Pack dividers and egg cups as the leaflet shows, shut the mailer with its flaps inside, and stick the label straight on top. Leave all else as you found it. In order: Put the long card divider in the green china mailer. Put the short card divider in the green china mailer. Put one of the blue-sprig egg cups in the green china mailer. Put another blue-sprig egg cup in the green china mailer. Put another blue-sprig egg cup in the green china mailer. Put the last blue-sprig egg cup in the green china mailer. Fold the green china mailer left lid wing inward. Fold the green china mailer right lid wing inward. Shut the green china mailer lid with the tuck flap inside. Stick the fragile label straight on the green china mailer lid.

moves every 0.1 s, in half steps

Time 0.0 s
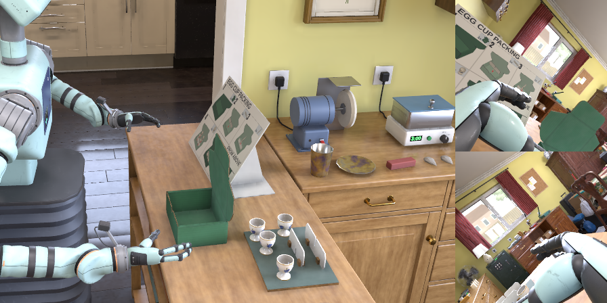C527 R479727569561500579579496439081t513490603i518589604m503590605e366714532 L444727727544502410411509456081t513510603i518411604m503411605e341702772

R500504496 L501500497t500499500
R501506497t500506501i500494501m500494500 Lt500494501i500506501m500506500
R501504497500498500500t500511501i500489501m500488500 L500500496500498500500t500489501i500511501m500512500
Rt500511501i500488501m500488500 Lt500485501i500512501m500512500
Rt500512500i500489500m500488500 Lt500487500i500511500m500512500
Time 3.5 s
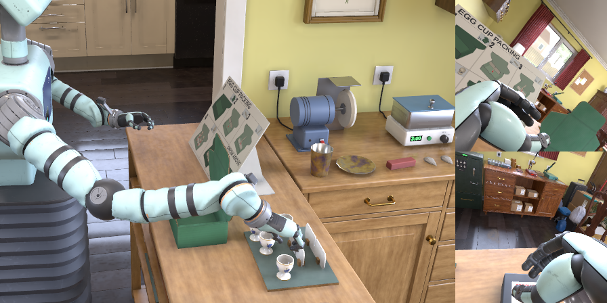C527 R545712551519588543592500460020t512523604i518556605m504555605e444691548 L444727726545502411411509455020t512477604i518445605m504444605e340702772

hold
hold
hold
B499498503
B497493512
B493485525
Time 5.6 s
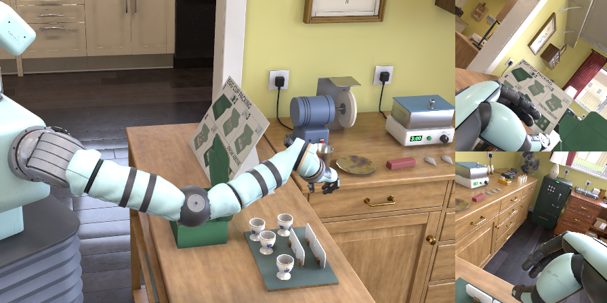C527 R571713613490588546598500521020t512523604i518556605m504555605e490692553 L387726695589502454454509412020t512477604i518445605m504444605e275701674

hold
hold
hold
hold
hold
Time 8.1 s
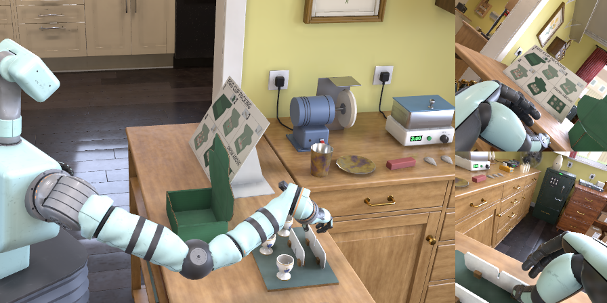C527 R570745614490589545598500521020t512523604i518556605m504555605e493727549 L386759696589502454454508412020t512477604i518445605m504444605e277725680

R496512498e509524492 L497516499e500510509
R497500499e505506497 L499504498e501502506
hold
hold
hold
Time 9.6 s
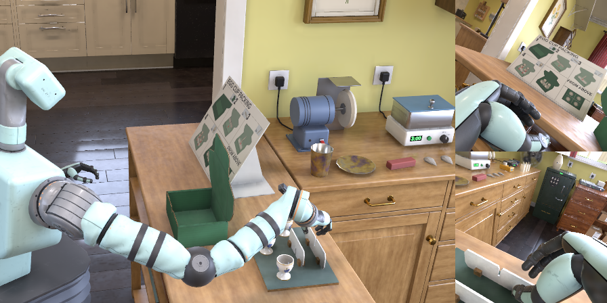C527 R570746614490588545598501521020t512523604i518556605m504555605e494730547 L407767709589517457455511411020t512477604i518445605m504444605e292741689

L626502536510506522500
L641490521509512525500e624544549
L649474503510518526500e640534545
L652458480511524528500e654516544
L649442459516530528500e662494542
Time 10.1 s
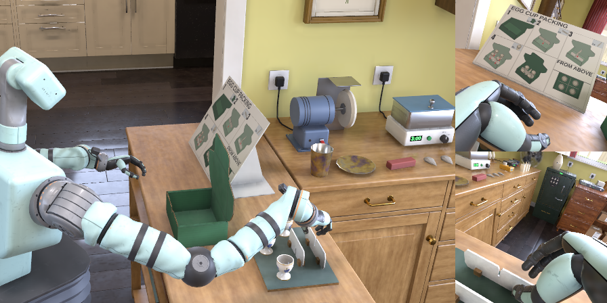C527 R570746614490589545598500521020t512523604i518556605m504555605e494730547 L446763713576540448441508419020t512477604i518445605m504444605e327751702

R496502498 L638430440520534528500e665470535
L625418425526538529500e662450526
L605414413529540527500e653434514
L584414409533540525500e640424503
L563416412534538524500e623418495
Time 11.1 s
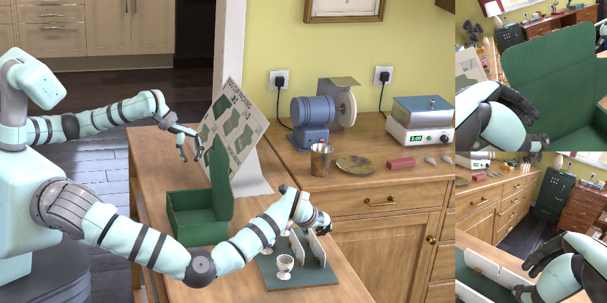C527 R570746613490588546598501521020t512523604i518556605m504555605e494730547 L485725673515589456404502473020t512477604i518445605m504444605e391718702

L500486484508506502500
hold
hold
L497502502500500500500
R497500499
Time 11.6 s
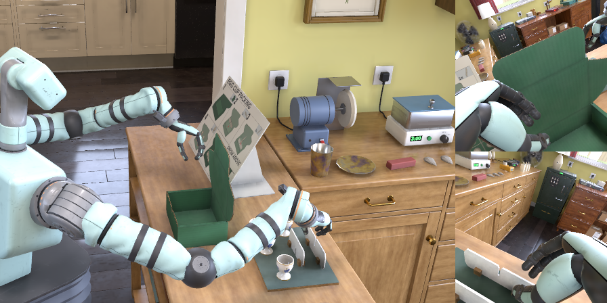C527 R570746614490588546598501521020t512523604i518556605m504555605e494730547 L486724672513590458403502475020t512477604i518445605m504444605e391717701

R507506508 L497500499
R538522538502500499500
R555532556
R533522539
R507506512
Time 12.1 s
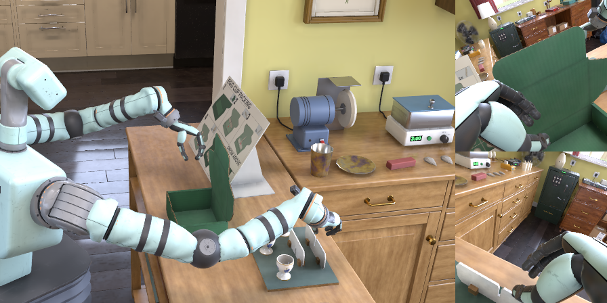C527 R579751622489588546598501522020t512523604i518556605m504555605e497726561 L486724672513590458403502475020t512477604i518445605m504444605e391717701

hold
hold
hold
hold
R495500503
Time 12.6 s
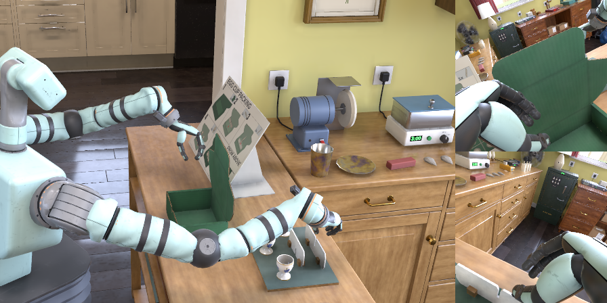C527 R579751622490588546598500521020t512523604i518556605m504555605e497727561 L486724672513590458403502475020t512477604i518445605m504444605e391717701

R491496505
hold
hold
hold
hold
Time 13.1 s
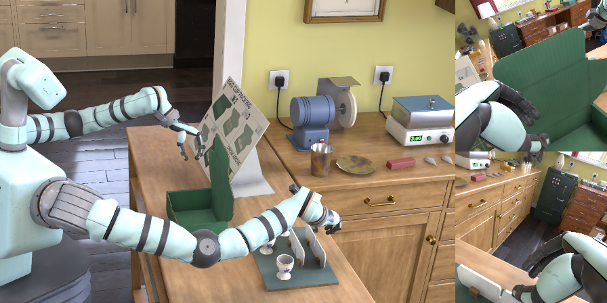C527 R578751622490588546598500521020t512523604i518556605m504555605e496727561 L486724672513590458403502475020t512477604i518445605m504444605e391717701

R497514502481500495500
R495524503465500490500
R495516503474500494500
hold
hold
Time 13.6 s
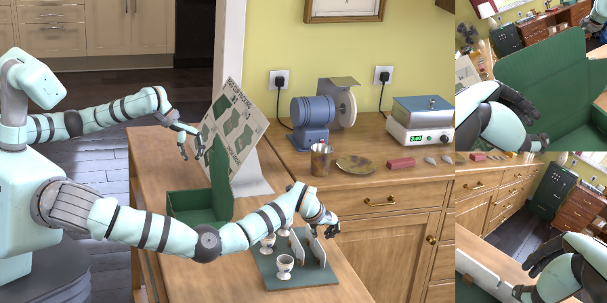C527 R578754622493595530598500521020t512523604i518556605m504555605e497726564 L486724672513590458403502475020t512477604i518445605m504444605e391717701

hold
hold
hold
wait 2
R495500498
hold
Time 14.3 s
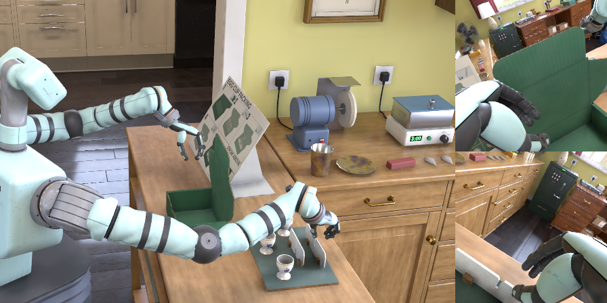C527 R578754622493595530598500521020t512523604i518556605m504555605e497726564 L486724672513590458403502475020t512477604i518445605m504444605e391717701

hold
R493520499
R491542500499500498500t501505499i500497499m500499500
R493544499t500501500i500499500
R496534500t501505499i500496499m500498500
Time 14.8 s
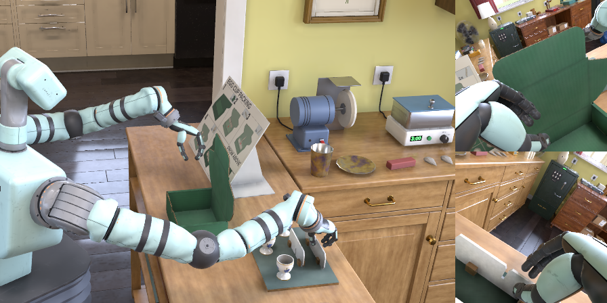C527 R578762622494595530598500521017t513525604i518554605m504555605e496729563 L486724672513590458403502475020t512477604i518445605m504444605e391717701

R496518500t501511497i500493498m500496499
Rt500499500i500501500m500501500
Rt499496501i500503501m500501500
Rt499493502m500502501
Rt500499501i500500501m500498500
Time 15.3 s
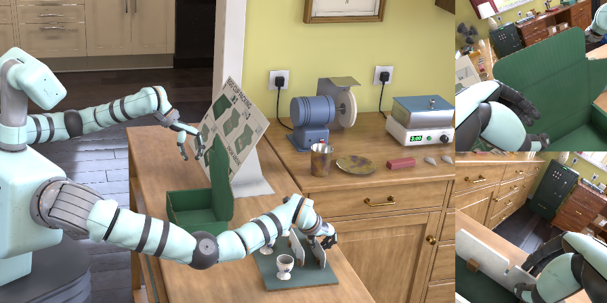C527 R577763622494595530598500521017t513525604i518554605m503554605e495730563 L486724672513590458403502475020t512477604i518445605m504444605e391717701

Rt500503500i500496500m500496500
Rt500504500i500495500m500495500
Rt500504500i500494500m500496500
Rt500503500i500495500m500495500
Rt500503500i500495500m500495500
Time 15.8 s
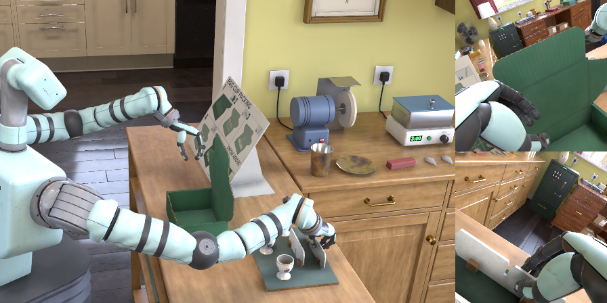C527 R578763622494595530598500521005t513530604i518547606m504548605e495730563 L486724672513590458403502475020t512477604i518445605m504444605e391717701

Rt500503500i500494500m500495500
Rt500503500i500495500m500495500
R496496500
R495478498t500504499i500496498m500499499
R488456495501500502500t501510496i499494497m500498498
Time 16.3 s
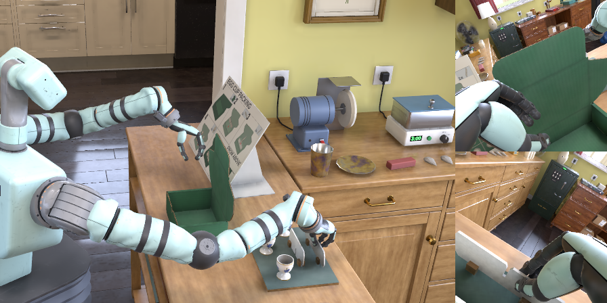C527 R577760622494595530598500521000t513531605i518543606m503544605e496729563 L486724672513590458403502475020t512477604i518445605m504444605e391717701

R472434491502498503500t502514494i499492496m500497497
R455422486501498506500
R441416481501498506500t501512496i499491497m500495498
R429416480498496505500
R420418481498496505500i499490496m501495498
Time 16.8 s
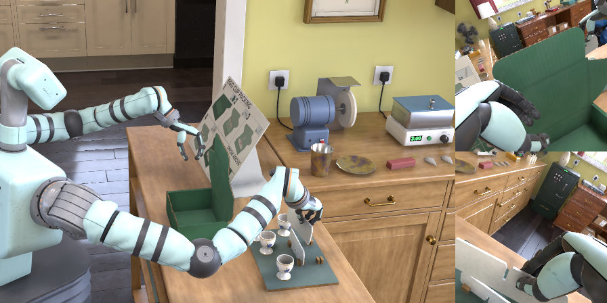C527 R563739618490595530597503523000t513533604i518543606m503544605e496727552 L486724672513590458403502475020t512477604i518445605m504444605e391717701

R414422482498496505500
R410426482500494504500
R410428482500494504500
R408432483500494504500
R403436484500494504500
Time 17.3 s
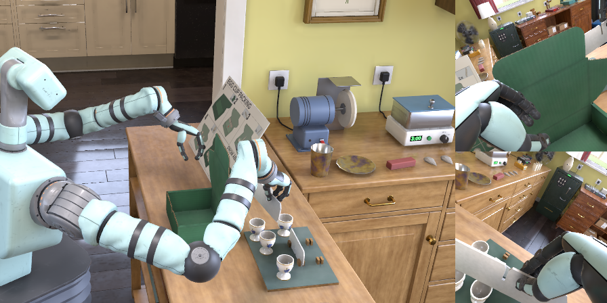C527 R539719613487595530596505527000t513532604i518543605m504544605e495719538 L486724672513590458403502475020t512477604i518445605m504444605e391717701

R399448488498492504500
R396466499497492502500
R400494518497494502500
R407522534496494500500
R419544553497496499500e513508534
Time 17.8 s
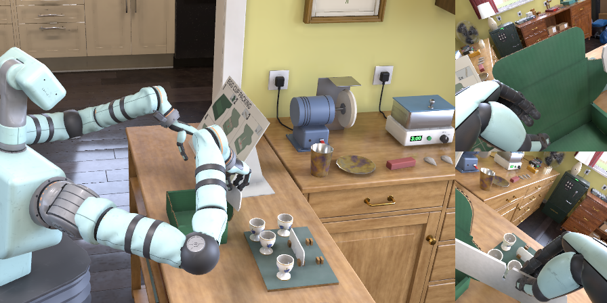C527 R513717617487596526595505531000t513532604i518542605m504544605e494708531 L486724672513590458403502475020t512477604i518445605m504444605e391717701

R430556567499500498500e518530561
R440562577501502497500e518540577
R445564582503504498500e513544580
R448562582505504497500e507546586
R451560583505506497500e499548592
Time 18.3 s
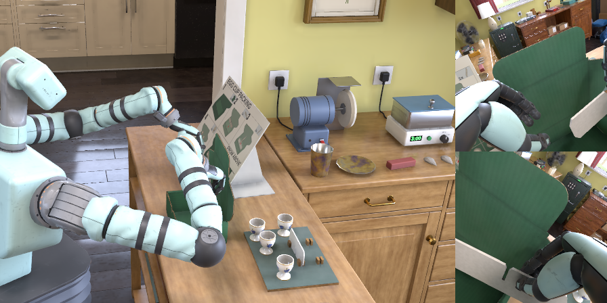C527 R499734639490596527596502528000t513532604i518542605m504544605e498718550 L486724672513590458403502475020t512477604i518445605m504444605e391717701

R450560586505508497500e492548596
R454556581504506495500t502513495i499492497m500496498e487542590
R469536550e488526555
R487512517502502499500e495510519
hold
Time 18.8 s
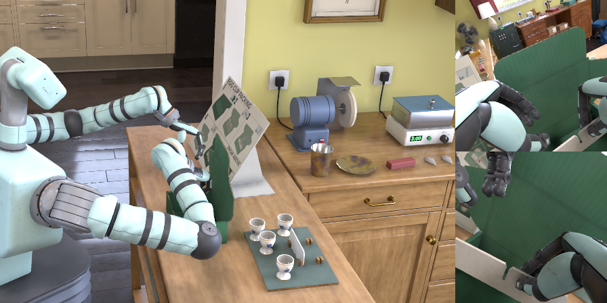C527 R491743653493595530597499524000t513533604i518543606m504544605e496726568 L486724672513590458403502475020t512477604i518445605m504444605e391717701

hold
hold
hold
R500502500
hold
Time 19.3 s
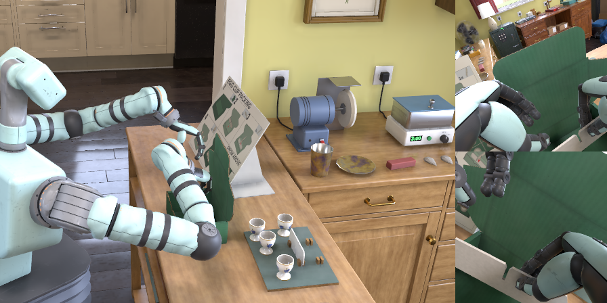C527 R491743653493595530597499524000t513533604i518543606m504544605e496727568 L486724672513590458403502475020t512477604i518445605m504444605e391717701

R499502498
hold
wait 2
R500524496513506495500 L502536496502502503500
R501546493526510490500 L507570496503502505500t501492499i500505499m500503499
R499556494521506493500 L504584495t500499500i500502500m500502500
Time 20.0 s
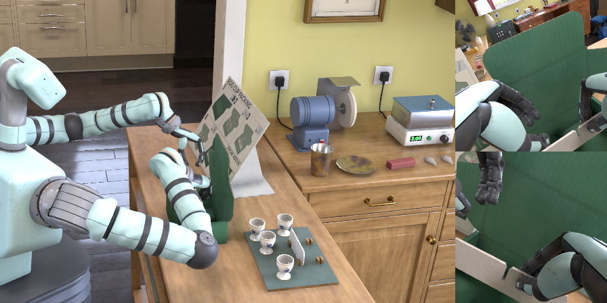C527 R492748653498592539598494520000t513533604i518543606m504544605e494733563 L487732672511590458403500476018t513476604i518446605m504445605e392720700

R496558498 L501582497t501493499i500504499m500503499
R496560500 L497582499t502484495i499510497m500506498
R497556499 L497584502t500498500i500501500m500501500
R497546499 L498582501t499506502i500496502m500498501
R497534499 L497578499i501493502
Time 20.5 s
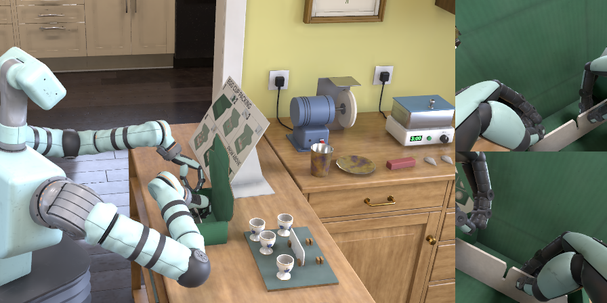C527 R492763652499591542598492519000t513533604i518543606m504544605e490741559 L487754672510590459403500476007t513469603i517450605m504448605e388733697

R497518499502500499500 L496566498
L497552499i500499500
L497530499
hold
hold
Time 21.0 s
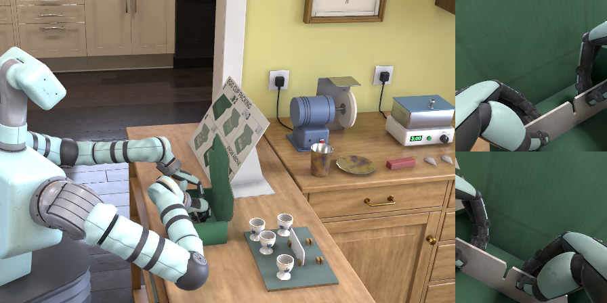C527 R492765652499590543598492519000t513533604i518543606m504544605e489742558 L487765671511590459403500476016t512475605i518446605m504446605e387738694

hold
hold
hold
L494500501
L492500502
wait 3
Rt500506498i499495498m500498499 Lt500495500i500505500m500505500
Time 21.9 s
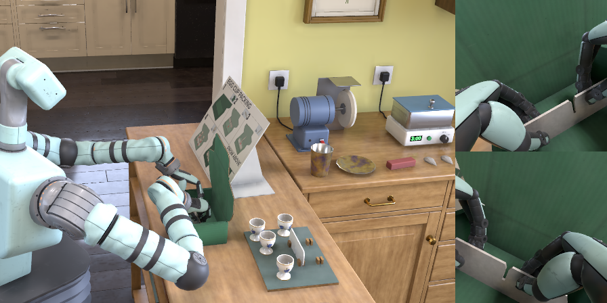C527 R492765652499590543598492519000t513533604i518543606m504544605e489742558 L486765672511590459403500476016t512475605i518446605m504446605e386739695

R497500499500498500500t499500500i500499500m500499500
Rt500499500i500501500m500501500 Lt500498500i500501500m500501500
Rt500499500i500502500m500502500 Lt501490497i500506498m500503499
Rt500498499i500504500m500503499 Lt500499500i500501500m500501500
R497498499t500498500i500504500m500503500
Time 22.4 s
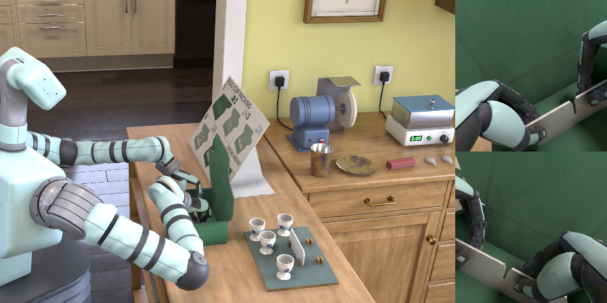C527 R492765652499590543598492520002t513530604i518543606m504546605e490741558 L486765672511590459403500476003t513467604i518453605m504451605e386739695

R497476499t500493500i500512500m500508500 Lt500502500m500499500
R499452498500502500500i500514500 Lt500502500m500501500
R502444487498502501500t500496500i500510499e517468506 Lt500501500
R505446472496500500500t499500500i500503499 Lm500501500
R513454446491500500500t500501500
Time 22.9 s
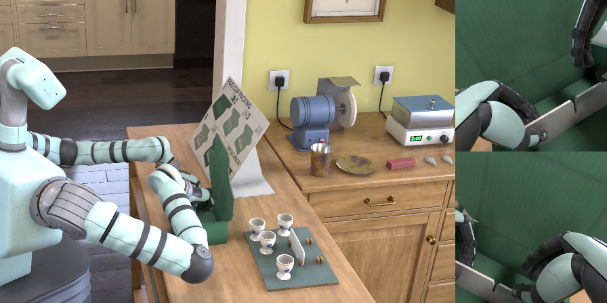C527 R493752648499591541598493520018t513524604i518555605m504554605e494733555 L486765672511590459403500476006t513470604i518451605m504452605e386739695

R521462424487500501500
R528472411484500500500i500499500
R536478406484500500500
R548482411481502499500
R560488423478504498500
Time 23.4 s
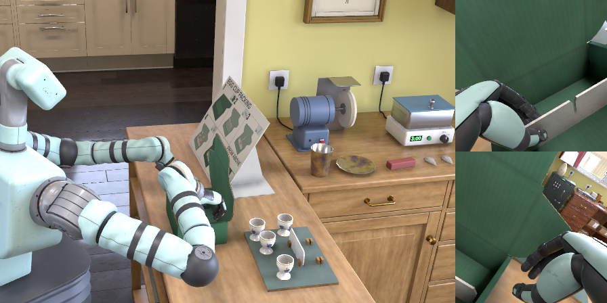C527 R502745626499596529598495520017t513525604i518554605m504554605e494721537 L486765672511591459403500476006t513470604i518451605m504452605e386739695

R575494446477504499500
R588498469478502501500
R596504494481500499500
R600510515486498499500
R601514528489498497500
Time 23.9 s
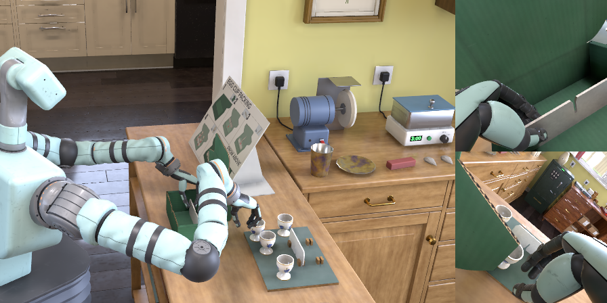C527 R527746619498599511598500520017t513525604i518554605m504554605e495717536 L486765672511591459403500475006t513470604i518451605m504452605e386739695

R598518534491498496500
R597522537494498497500
R597524537494500497500
R594528536491500496500
R587528536491498496500
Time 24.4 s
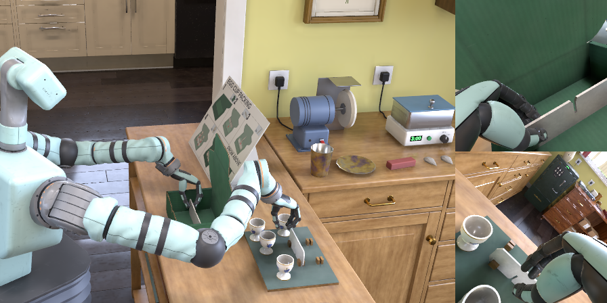C527 R555751628498600502598502521017t513525604i518554605m504554605e498721556 L486765672511591459403500475006t513470604i518451605m504452605e386739695

R551520522
R514508508
hold
hold
hold
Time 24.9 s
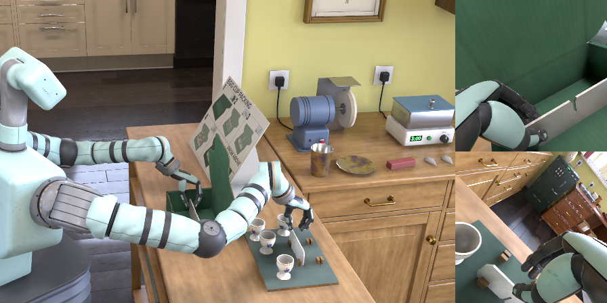C527 R562754630499600500598501522017t513525604i518554605m504554605e498721563 L486765672511591459403500476006t513470604i518451605m504452605e386739695

hold
R497500502 L498502501
L497502502
R496498500
hold
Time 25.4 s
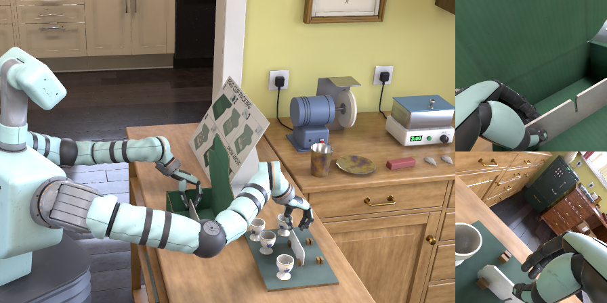C527 R562754631500600500598500522017t513525604i518554605m504554605e498721563 L486765672511590459403500476006t513470604i518451605m504452605e386739695

hold
hold
R496518500
R496534500499500498500
R497536499
R497532499
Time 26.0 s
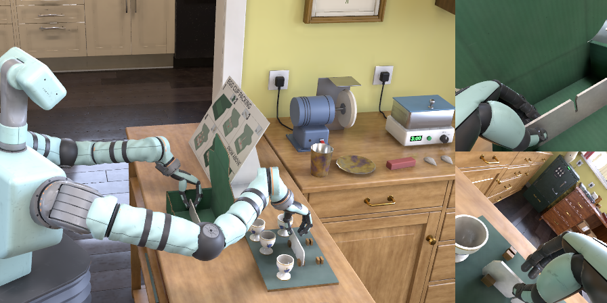C527 R562759631500600500598500521017t513525604i518554605m504554605e497724563 L486765672511591459403500476006t513470604i518451605m504452605e386739695

R497526499
R497520499
R496512500
hold
R497500499
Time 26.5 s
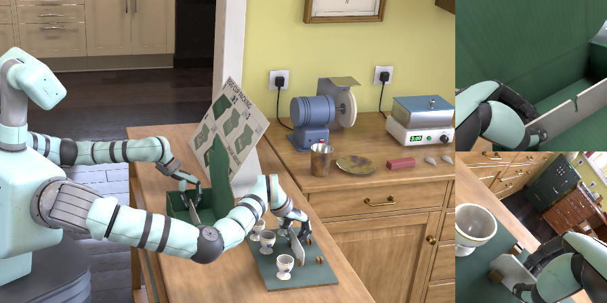C527 R562764631500600500598500522017t513525604i518554605m504554605e497725563 L486765672511591459403500476006t513470604i518451605m504452605e386739695

hold
hold
hold
R496498498
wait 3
Rt500504500i500495500m500495500
hold
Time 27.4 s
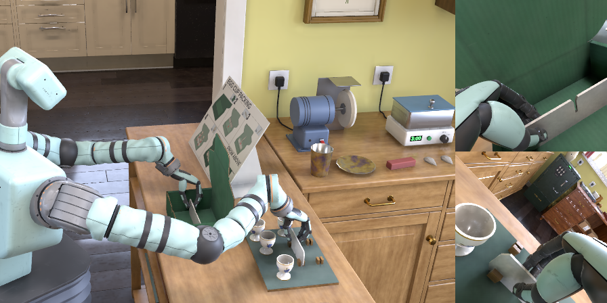C527 R562764630500600500598500522013t513526604i518552606m504552605e497725563 L486765672511591459403500476006t513470604i518451605m504452605e386739695

Rt500504500i500494500
Rt500504500i500494500m500495500
Rt500504500i500494500m500495500
Rt500504500i500494499m500495500
Rt500504500i500496499m500495500
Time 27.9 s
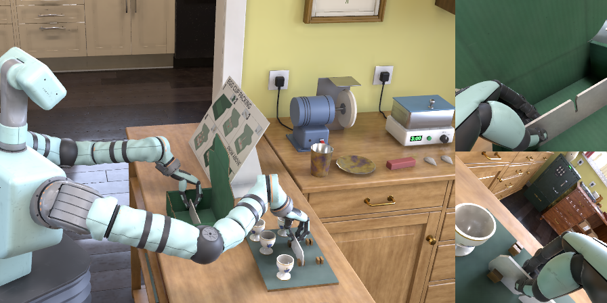C527 R562764630500600500598500522001t513531605i518544606m504545605e497725563 L486765672511591459403500476006t513470604i518451605m504452605e386739695

Rt500502499m500500499
Rt501507497i499495498m500499498
Rt501512495i499491496m500497497
R496488498t501513495
R494466497500498500500i499491496m500497499
R481444490502492499500
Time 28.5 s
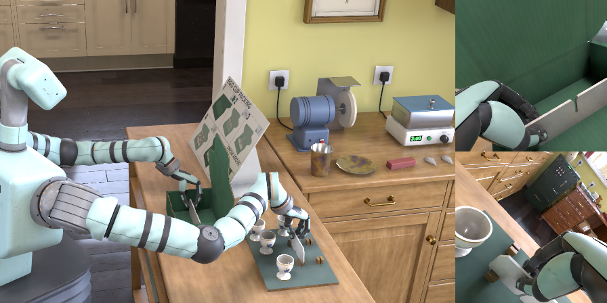C527 R561759630500600500597500523000t513533604i518543605m503544604e498723560 L486766672510590459403500476006t513470604i518451605m504452605e386739695

R465430479503484498500
R448428465502476499500
R433430455500468500500
R421438453497464499500
R411446452493462499500
